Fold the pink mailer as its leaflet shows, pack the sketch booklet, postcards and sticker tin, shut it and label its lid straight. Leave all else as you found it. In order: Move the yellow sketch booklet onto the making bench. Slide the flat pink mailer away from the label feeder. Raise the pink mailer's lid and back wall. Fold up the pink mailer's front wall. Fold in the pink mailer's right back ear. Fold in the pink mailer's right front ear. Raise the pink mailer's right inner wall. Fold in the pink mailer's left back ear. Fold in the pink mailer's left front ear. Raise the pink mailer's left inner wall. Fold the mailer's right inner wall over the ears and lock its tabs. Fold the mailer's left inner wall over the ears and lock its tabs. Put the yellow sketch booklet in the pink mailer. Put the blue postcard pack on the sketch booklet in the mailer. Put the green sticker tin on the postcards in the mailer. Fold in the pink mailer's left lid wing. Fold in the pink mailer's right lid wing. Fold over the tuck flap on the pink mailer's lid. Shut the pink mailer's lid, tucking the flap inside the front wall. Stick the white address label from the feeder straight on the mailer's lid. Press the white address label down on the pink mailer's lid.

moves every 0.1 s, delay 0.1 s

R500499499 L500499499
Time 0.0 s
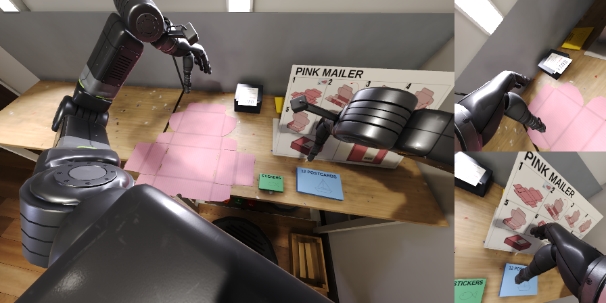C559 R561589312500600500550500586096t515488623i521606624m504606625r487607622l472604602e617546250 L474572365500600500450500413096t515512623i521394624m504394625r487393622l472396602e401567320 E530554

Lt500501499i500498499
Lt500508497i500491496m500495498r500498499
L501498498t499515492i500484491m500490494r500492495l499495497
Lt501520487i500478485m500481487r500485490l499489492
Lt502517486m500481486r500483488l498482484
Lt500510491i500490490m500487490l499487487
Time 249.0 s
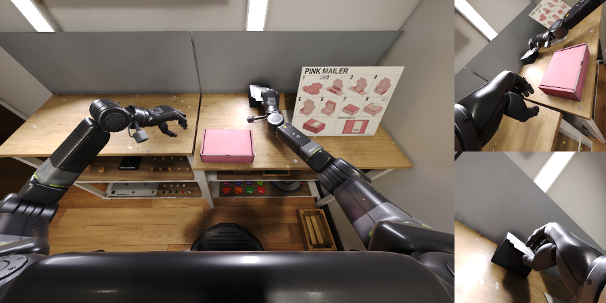C556 R548622415501562578500422562018t515531625i521564625m504564625r488564622l473565609e583597292 L455606348519597518430526433030t515476625i521431625m504430625r488430622l472428609e382590266 E500554

R501496506t499500500i500500501m500501500
R501492503t500503500i500499500m500499500r500496500l500497500
R500491501t500498501i500500501r500498500l500498500
R501491499t500503501i500495500m500496501r500495500l500495500
R501492498t500503500m500496500r500495500l500495500
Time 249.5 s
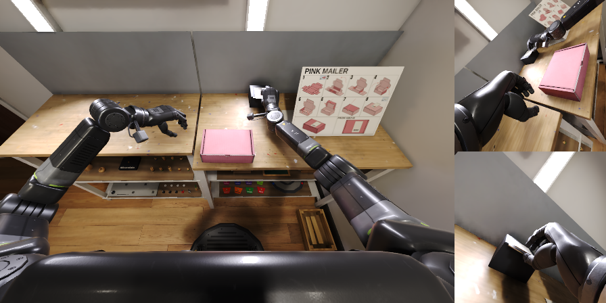C556 R548620418500562579501421562014t515534624i521563625m504563625r488560622l473562609e580596295 L454606348519597518430526433030t515476625i521431625m504430625r488430622l472428609e382590266 E500554

R501494498t500505500i500494500m500495500r500495500l500495500
Rt500505500i500494500m500495500r500495500l500495500
Rt500504500i500494500m500495500r500495500l500495500
R501498499t500505500i500494500m500495500
Rm500495500r500499500
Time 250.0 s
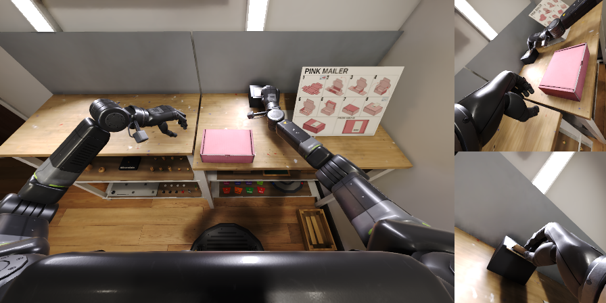C556 R548619418500562579501421562000t515539625i521554626m504555625r488553622l473554609e581596294 L454606348519597518430526433030t515476625i521431625m504430625r488430622l472428609e382590266 E500554

Rt500504499i500497499m500500499r500498499l500497500
R501499499t501508497i500496498m500500499
Rt501513495i500494497m500499498r500497499
hold
Ri499492497m500497499l500499500
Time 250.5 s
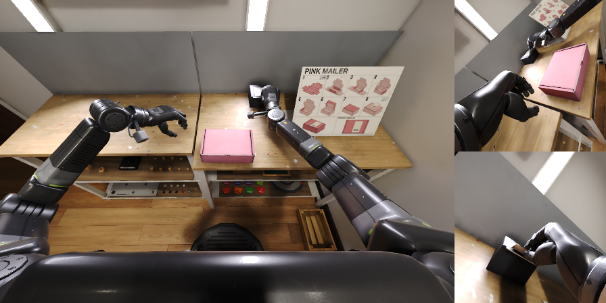C556 R548618418500562579501421562000t515541625i521553626m504554625r487552622l472550609e581596294 L454606348519597518430526433030t515476625i521431625m504430625r488430622l472428609e382590266 E500554

Rr501497499
hold
hold
R501496501
R501492503
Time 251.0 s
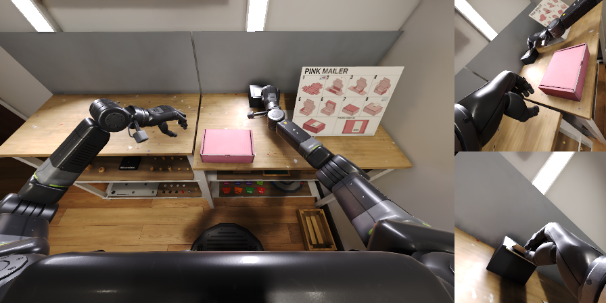C556 R548618418500562579501421562000t515542624i521553626m504553625r488551622l472549609e581596294 L455606348519597518430526433030t515476625i521431625m504430625r488430622l472428609e382590266 E500554

R501487504
R500483503
R500478501
R501474498502500500500
R501466491505500500500
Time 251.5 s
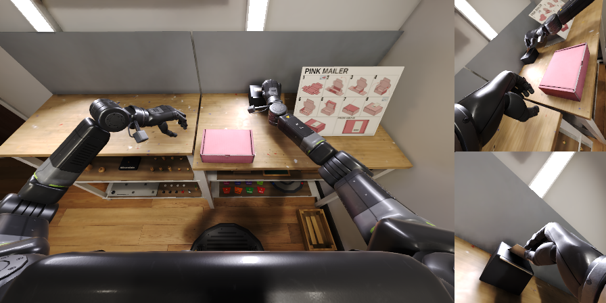C556 R548612419500562579501421562000t515542624i521552626m504554625r488549621l472549609e582593296 L454606348519597518430526433030t515476625i521431625m504430625r488430622l472428609e382590266 E500554

R500463484507500500500e519496493
R499472477507500500500e519501489
R496486473506500500500e515507486
R491496468505500500500e511513483
R485497463505500500500e509514482
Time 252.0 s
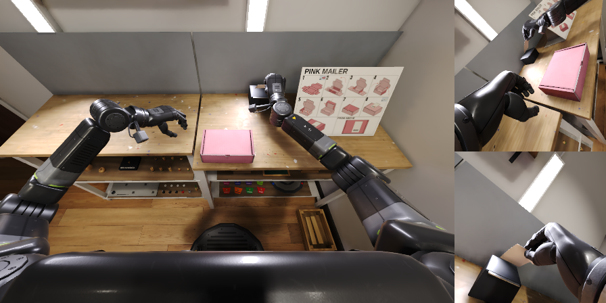C556 R546599410501553585501415553000t515542624i521553626m504554625r488549621l472549609e590593292 L454606348519597518430526433030t515476625i521431625m504430625r488430622l472428609e382590266 E500554

R480498458504501500500e507515482
R475499454504500500500e505516482
R472500451504500500500e501516482
R470500450503500500500e498517483
R470499451503500500500m500496498e495517484
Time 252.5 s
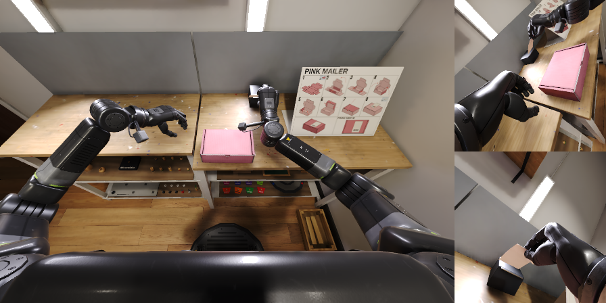C556 R535598388501547588501412547000t515542624i521553626m504554625r488549621l472549609e594601282 L454606348519597518430526433030t515476625i521431625m504430625r488430622l472428609e382590266 E500554

R471500452503500500500e493517485
R473500454503500500500
R474502455503500500500
R473504455503500500500
R473506456503500500500e485516484
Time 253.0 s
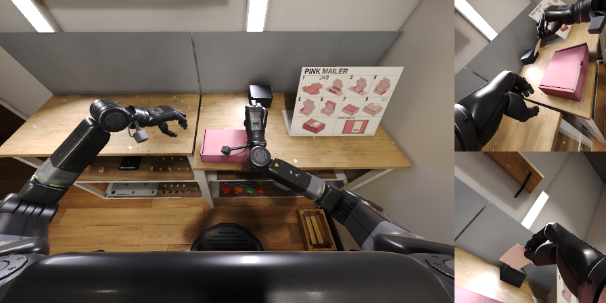C556 R522598367501543590501410543000t515542624i521553626m504553625r488549621l472549609e590610274 L455606348519597518430526433030t515476625i521431625m504430625r488430622l472428609e382590266 E500554

R473508457503500500500e484515485
R476508459503500500500e484514485
R479508465503500500500e485513486
R484506473e487510489
R491504485
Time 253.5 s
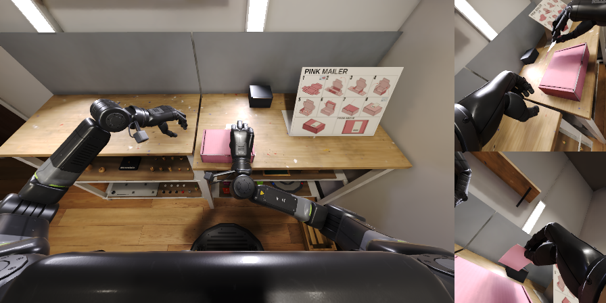C556 R509602346501538592501408538000t515542624i521553626m504553625r488549621l472549609e583617266 L455606348519597518430526433030t515476625i521431625m504430625r488430622l472428609e382590267 E500554

R497501494
hold
hold
hold
hold
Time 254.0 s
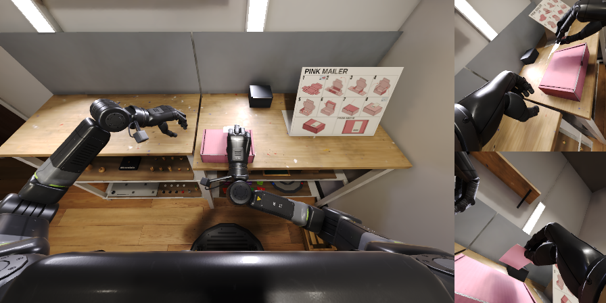C556 R506603342502538593501407538000t515542624i521553626m504553625r488549621l472549609e581619265 L455606348519597518430526434030t515476625i521431625m504430625r488430622l472428609e382590267 E500554

hold
R502500501
hold
hold
hold
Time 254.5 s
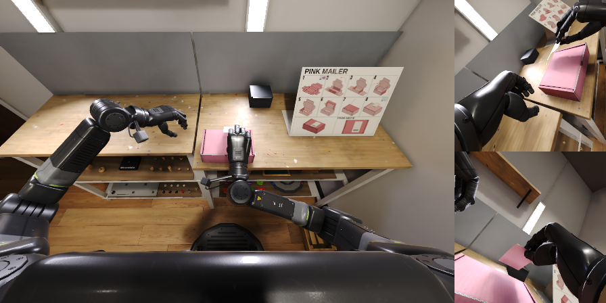C556 R506603342501538593501407538000t515542624i521553626m504553625r488549621l472549609e581619265 L455606348519597518430526433030t515476625i521431625m504430625r488430622l472428609e382590267 E500554

R500503499500501500500 L516500504497503503500
R499507499 L531501510495506506500
R499511499500501501500 L543502514493508509500
R500512499500501501500 L546504515492508510500
R500514498500501501500 L548505513492507510500
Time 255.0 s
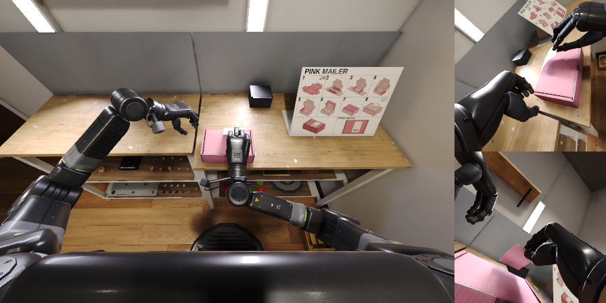C556 R506607342503538593502407538000t515542624i521553626m504553625r488549621l472549609e580620264 L467607351511599509423515438031t515476625i521431625m504430625r488430622l472428609e391591278 E500554

R500515496m501495497 L549507512493506510500
R501517494 L547508510494505510500
R501517492 L546508509494504509500
R501516493 L544509507495502508500
R500513493e501500498 L543511505495501508500
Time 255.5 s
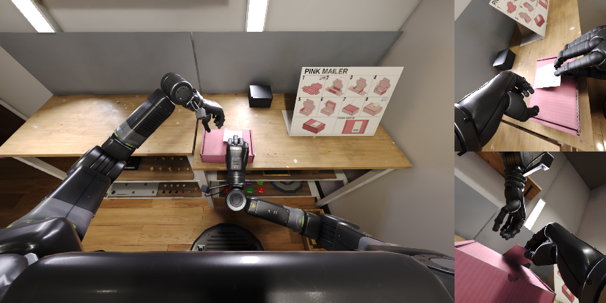C556 R505615340503538593502407537000t515542624i521553626m505553624r488549621l472549609e579621260 L489611357495600496417493445031t515476625i521431625m504430625r488430622l472428609e413588298 E500554

R500508495e501500500 L535513503496500507500
L527514502497500505500
L514516501
L505516500500500501500
L500515499
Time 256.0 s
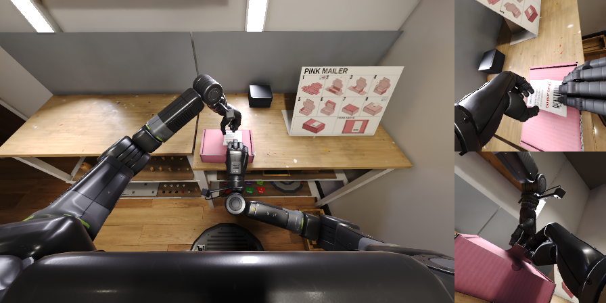C556 R505618338503538593502407538000t515542624i521553626m505553624r488549621l472549609e579621260 L502619358485598490418482446031t515476625i521431625m504430625r488430622l472428609e430587305 E500554

L500513499
L500510499
L499510499
hold
L497509498
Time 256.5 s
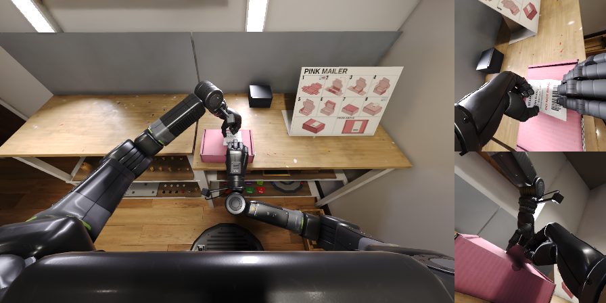C556 R505618339503538593502407538000t515542624i521552626m505553624r488549621l472549609e579621260 L503623359487599492417484446028t515476625i521434624m504433624r488430622l472428609e430589304 E500554

Li501495502m500497502
Li501494502
Li501493502m500496502
Rt500505499i500496499m500498499
Rt501500500i500499500m500499500 Li500492502m500495502
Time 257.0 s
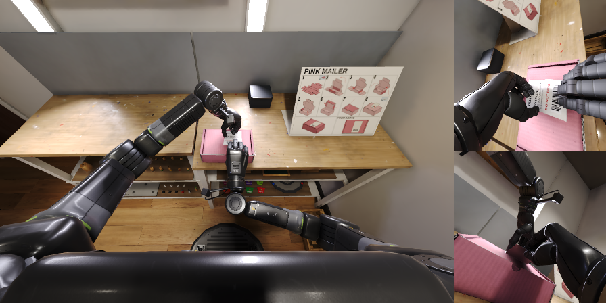C556 R505618339503538593502407538000t515542624i521552626m505553624r488549621l472549609e579621260 L503623359487599492417485446028t515476625i521434624m504433624r488430622l472428609e430589304 E500554

Rt500499500i500501500m500501500r500501500l500501500 Li500491502
Rt500499500i500502500m500502500r500502500l500502500
Rt500498500i500504500m500503500r500503500l500503500 Li501490502m500495502
Rt500498500m500504500r500504500l500504500
Rt500491499i500509499m500508500r500507500l500511500 Lm500495503
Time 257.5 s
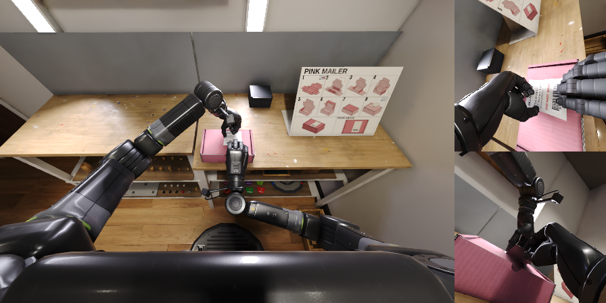C556 R505618338503538593502407537001t515539625i521554626m504555624r488551621l473551609e579621260 L503623359487599492417485446028t515476625i521433625m504432625r488430622l472428609e430589304 E500554

Rt500491499i500507500m500506501r500508500 Li501489503m500494503
Rt500492499i500505500r500509501l500506500
Rt500495499l500505500 Li500488502
hold
Rt501500500 Li500488501
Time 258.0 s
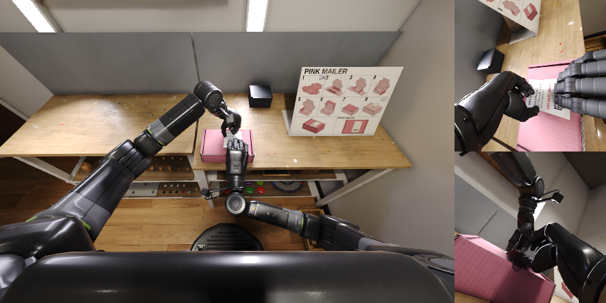C556 R505618339503537593502407537019t515528624i521562626m504562625r488562622l473562609e579621260 L503622359487599492417485446029t515476625i521433626m504431626r488430622l472428609e430589304 E500554

Rt501502500 Li501487501
Rt500503500
Rt500504500
Li500487502m499494502
Rt501503500
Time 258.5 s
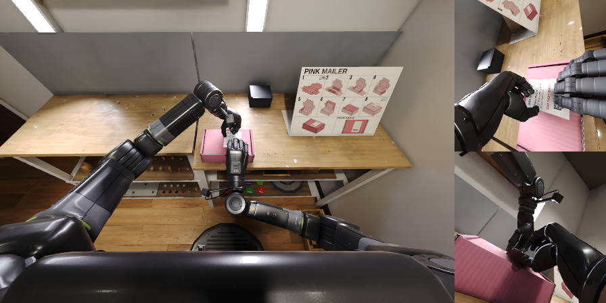C556 R505618339503537593502407537018t515529624i521562626m504562625r488563622l473565609e579621260 L503622359487599492417485446030t515476625i521432625m504431625r488430622l472428609e430589304 E500554

R500500497t501503500
R500501494 Li501487501
R500501490
R500500487 Lm500494502
R499499486t499504499 Li501486502m500493502
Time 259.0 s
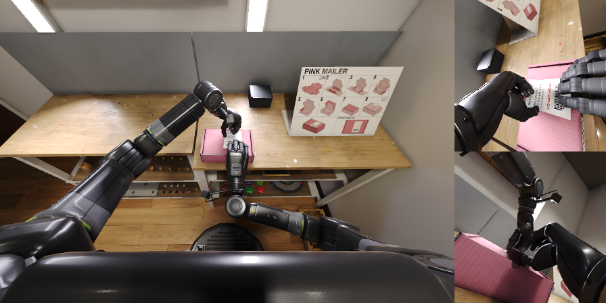C556 R506618336503537593502407537017t516530625i521562626m504562625r488563622l473565609e579621259 L503622358487599492417485446029t515476625i521432625m504432625r488430622l472428609e430589304 E500554

R500499490t499501500
R500500496t499499500 Li500487502
hold
hold
R501500502
Lm500495502
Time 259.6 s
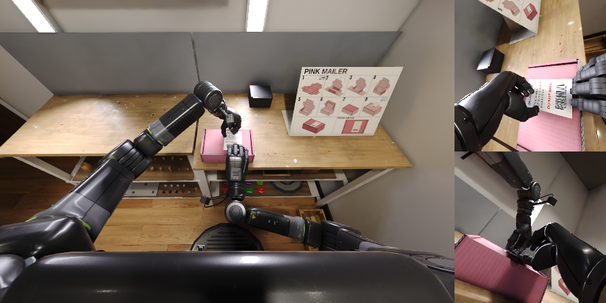C556 R505618333503537593502407537016t515531624i521562626m504562625r488563622l473565609e580622257 L503622359487599492417485446031t515476625i521430625m504430625r488430622l472428609e430589304 E500554

hold
hold
R500501503
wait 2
Lm500496502
Li500488502
hold
R503501495498500500500
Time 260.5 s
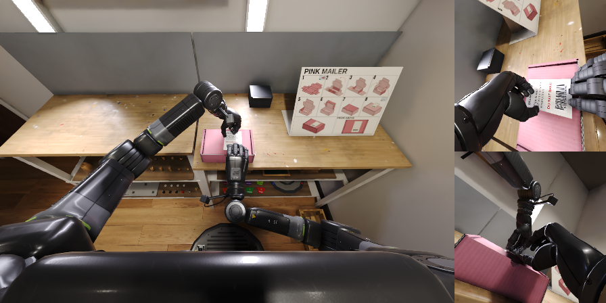C556 R505618333503537593502407537016t515531624i521562626m504562625r488563622l473565609e580622257 L503622359487599492417485446031t515476625i521431625m504430625r488430622l472428609e430589304 E500554

R507504485494499500500
R511510481491499500500
R515517488489499500500
R515522498489499499500
R512525504489499499500e512495499
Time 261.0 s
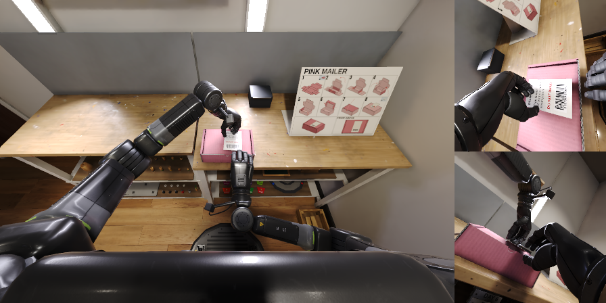C556 R510624327502549587502413549016t515531624i521562626m504562625r488563622l473565609e584622252 L503622359487599492417485446031t515476625i521431626m504430626r488430622l472428609e430589304 E500554

R508522506492499500500 L499510499
R503514506495500500500 L499509497498499502500m501496502
R501506505498500500500 L499509495
L499509491498499501500
L500509487i501490501m500498501
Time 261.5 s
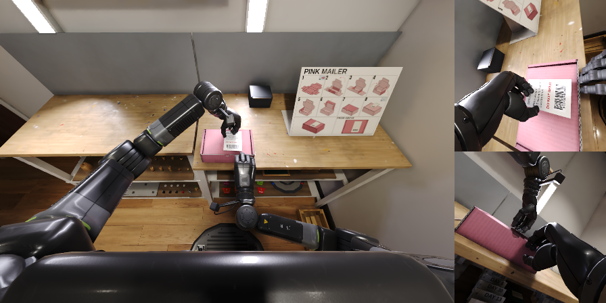C556 R512631328501557582501418557016t515531624i521563626m504562625r488563622l473565609e588621252 L503622358487599492418484445032t515476625i520429626m504429626r488430622l472428609e430589304 E500554

L499510481i502493501
L499510476m499500500
Ri500499500 L499510473i502499501m500501500
L499510471i503502500m500503499
L498512470i503505500
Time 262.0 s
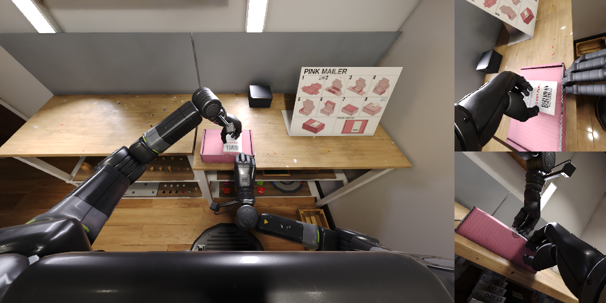C556 R512631328501557583501417556016t515531624i521563626m504562625r488563622l473565609e588621252 L503622349488599493418486444037t515476625i520420627m504428627r488430622l472428609e426592301 E500554

L498511472i503508499m500502499
L498510477i502508499m500501499
L498509483i502509499
Ri500499499 L498508491i501507500
L498506496i500505500
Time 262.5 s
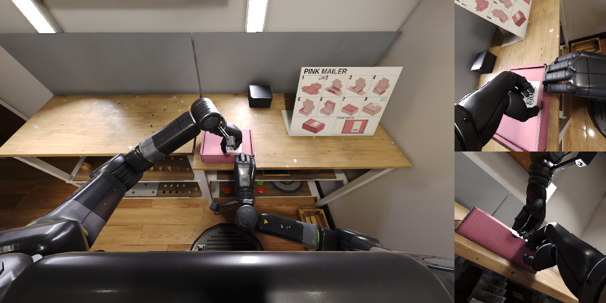C556 R512631328501556583501417556016t515531624i521563626m504562625r488563622l473565609e588621252 L503623338488599492418485444031t515476625i522430625m504431625r488430622l472428609e423596297 E500554

L498503498
R501503503t500496500i500502500m499505500r499504500l500504500 L496497498t500504500i500497500m500495500r500496500l500496500
R502502502i500503500m499506500 L494488498i500495500m500494500
R506497497t500494500i500505500m500507500r500506500l500506500 L488477500502499498500t500504500i499493500m500494500r500496500l500496500
R512487489501498500500t500495500i500505500m500506500r500505500l500505500 L477470502505497494500t500505500i499493500m500495500r500495500l500495500
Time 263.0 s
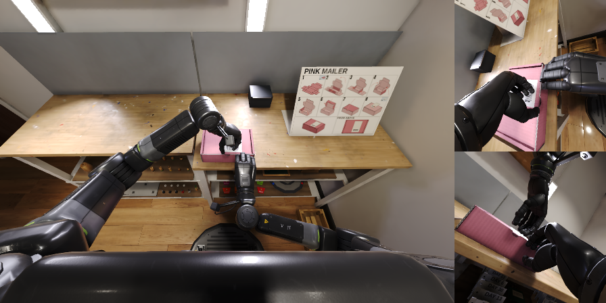C556 R513631328501557582501418557022t515528624i521565625m504566625r487566622l473568609e588620251 L501620337486599491418484445037t515479625i522429625m504426625r488427622l472425609e422595297 E500554

R519480487502497500500t500495500i500505500m500505500r500505500l500505500 L465471502506495491500i499495500m500497500
R525476492501496500500t500494500i500506500m500505500r500506500l500506500 L458476502507495490500t500505500i499495500m500496500r500495500l500495500
R532473501500496500500 L453481504508495489500
R539471509500496500500e545467504 L447485508509495489500
R545470515501496500500m500501500e548458505 L442487511508494490500i500499500
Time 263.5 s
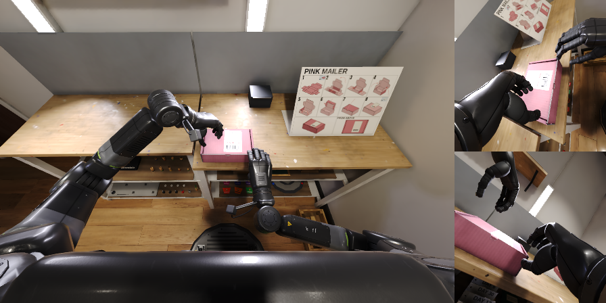C556 R525621325496556583497417556038t515520624i521574625m504574625r487574622l473576609e601614249 L483608339503600503422505437049t515485625i521422625m504421625r488420622l473418609e404594289 E500554

R548469519501495500500e548451503 L440489512508494491500
R545471520500496500500e543450500 L445491511508495491500
R540474519500497500500 L451493510507496493500
R529481515500498500500 L465495508505497495500
R515491508 L483498505
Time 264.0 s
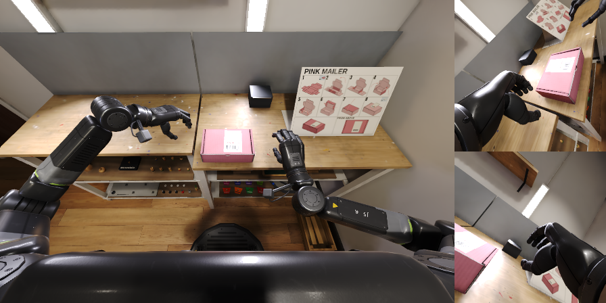C556 R545607333491556582494417556039t515520624i521574625m504574625r488575622l473577609e624590249 L458603345517597516429524433050t515486625i521421625m504420625r488420622l473418609e383589269 E500554

L496500502
R500501500500500500500
hold
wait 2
R499500499
hold
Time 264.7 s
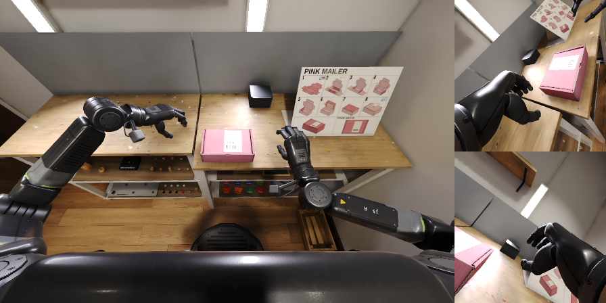C556 R549605335490556582493417556039t515520624i521574625m504574625r488575622l473577609e626586249 L454603346519596518431526433050t515486625i521421625m504420625r488420622l473418609e380588266 E500554

hold
R500499499
hold
hold
L519502504497496503500t500497500i500503500m500503500r500503500l500502500
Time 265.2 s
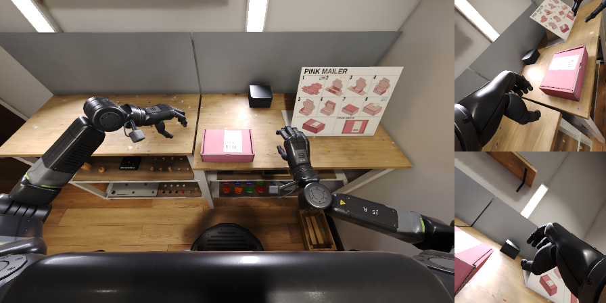C556 R548605335490556582493417556039t515520624i521574625m504574625r488575622l473577609e626586249 L454603346519597518431526433050t515486625i521421625m504420625r488420622l473418609e380588266 E500554

L539504509494491507500i500501500m500501500r500506500l500506500
L555506513491487509500t500492499i500504500m500502500l500506500
L559507516491484510500t500496500i500504500m500504500l500503500
L559508515491484509500t500496500i500505500m500505500r500505500l500504500
L557509514491484508500t500497500i500505500m500505500l500504500
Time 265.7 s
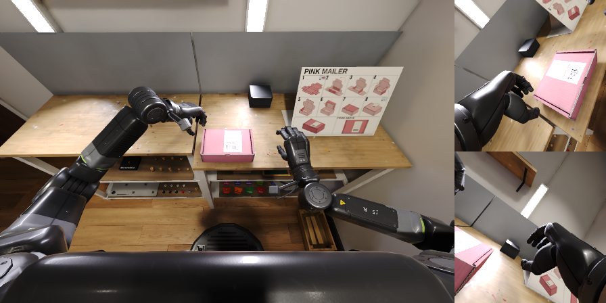C556 R548605334490556582493417556039t515520624i521574625m504574625r488575622l473577609e626586249 L472606350506599510441511420041t515480624i521425625m504423625r488426622l473424609e398593284 E500554

L556512512491484508500t500496500i500504500m500505500l500504500
L555514511492483508500t500499500i500501500m500501500
L552516510493484507500t500494499i500503499m500501500
L547517510493485506500t500499500i500501500
L533518507495489504500t500495499i500503500m500502500
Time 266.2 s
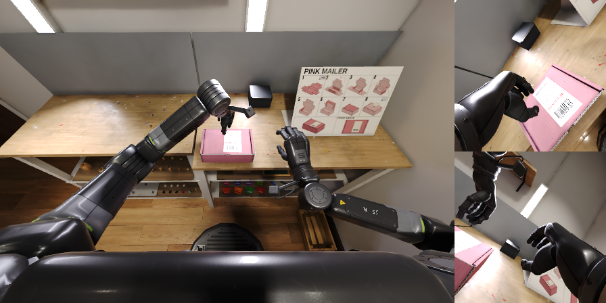C556 R548605334490556582493417556039t515520624i521574625m504574625r488575622l473577609e626586248 L502613357490599492469489406030t515475624i521431625m504429625r488430622l473428609e431592302 E500554

L518518503497494502500t500502500i500500501
L505518501
L500516500
L499514499501500500500
L500511499
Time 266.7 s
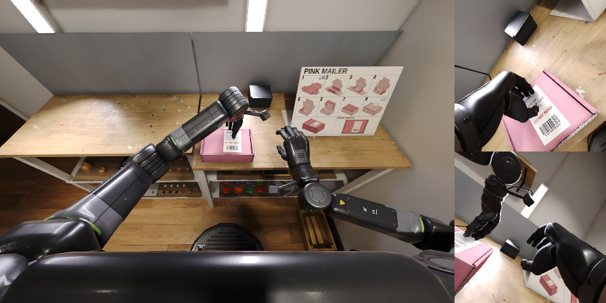C556 R548605334490556582493417556039t515520624i521574625m504574625r488575622l473577609e626586249 L509622358488598487477484404030t515475624i521432626m504430625r488430622l473428609e443592303 E500554

L499511498i501498500
L498511497
Li501495501
hold
L499508497i501494502
L498505496t500504501i502489502m500496501r500496500l500496500
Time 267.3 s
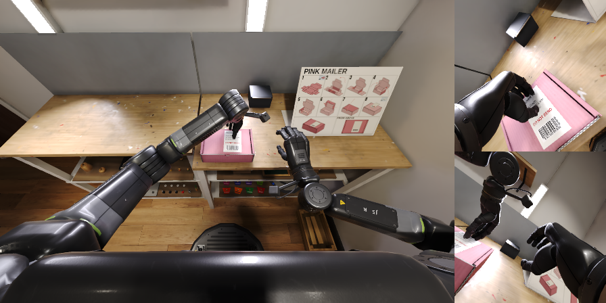C556 R548605335490556582493417556039t515520624i521574625m504574625r488575622l473577609e626586249 L509623359489599490477487404029t515476624i520434624m504430625r488430622l473428609e443593303 E500554

L498498495i502488502m500495500
L496490493t500503500i502487502m500497500
L489480491500503499500t500505500i501485501m500496500r500495500l500495500
R499499500 L479473488503506496500t500502500i500497500m500499500r500499500l500499500e469496500
L465472483506509494500t500507500i499498499m500494500r500494500l500494500e447493497
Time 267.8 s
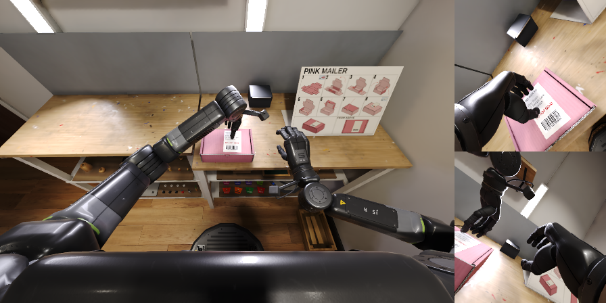C556 R548606334490556582493417556039t515520624i521574625m504574625r488575622l473577609e625586248 L506617356489599489475487404044t515481624i522418626m504425625r488424622l473422609e441593302 E500554

L455474479507511493500t500504500i499503499m500496500r500497500l500497500e436494490
L450480480507512494500t500509500i499496500m500491500r500491500l500492500
L449485483507511494500t500502500i499500500m500498500r500498500l500498500
L445488488508511494500t500506500i500495500m500494500r500494500l500494500
L442490491508511494500t500502500i500499500m500498500r500498500l500498500
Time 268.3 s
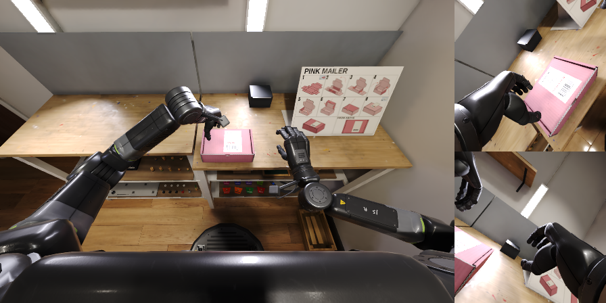C556 R548605335490556582493417556039t515520624i521574625m504574625r488575622l473577609e626586249 L484607348499600503457503410056t515488625i521418626m504418625r488418622l473416610e412592295 E500554

L440491494508510494500t500507500i500493500m500493500r500493500l501497500
L443491495507509494500t500502500i500498500m500498500r500498500l500499500
L451493497506508495500t500507500i500493500m500494500r500494500l500494498
L461495499505506496500t500508500i500493500m500493500r500493500l499493497
L478497500503504497500t500507500
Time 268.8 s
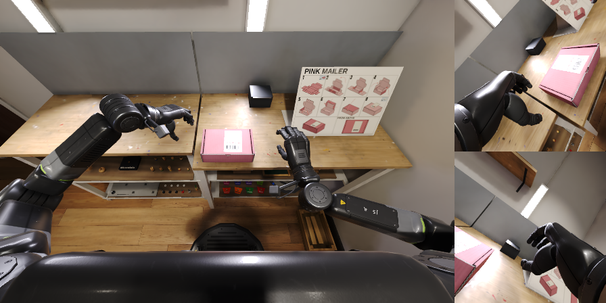C556 R548605335490556582493417556039t515520624i521574625m504574625r488575622l473577609e627586249 L458603346510598516444519420070t515495625i521411626m504411626r488411622l473409609e384586274 E500554

hold
L500500501
L500500501
hold
hold
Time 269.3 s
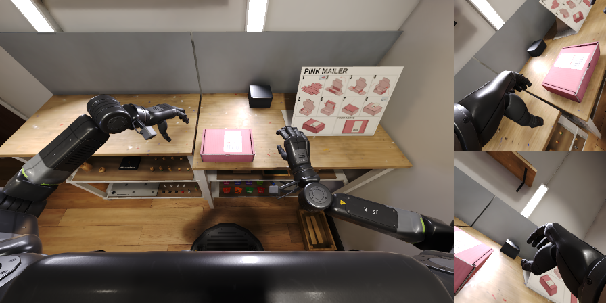C556 R548605335490556582493417556039t515520624i521574625m504574625r488575622l473577609e626586249 L454603346513598517442521421080t515501625i521406626m504406625r488406622l473408608e379584268 E500554

hold
hold
hold
hold
hold
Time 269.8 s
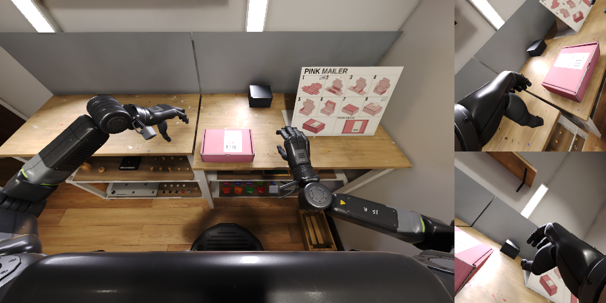C556 R548605335490556582493417556039t515520624i521574625m504574625r488575622l473577609e626586249 L454603346513598517442521421080t515501625i521406626m504406625r488406622l473408608e379584268 E500554

hold
hold
hold
hold
hold
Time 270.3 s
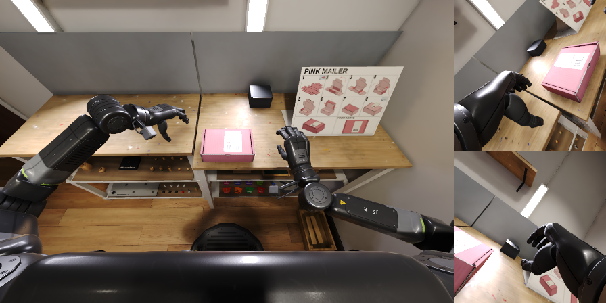C556 R548605335490556582493417556039t515520624i521574625m504574625r488575622l473577609e626586249 L454603346513598517442521421080t515501625i521406626m504406625r488406622l473408608e379584268 E500554

done
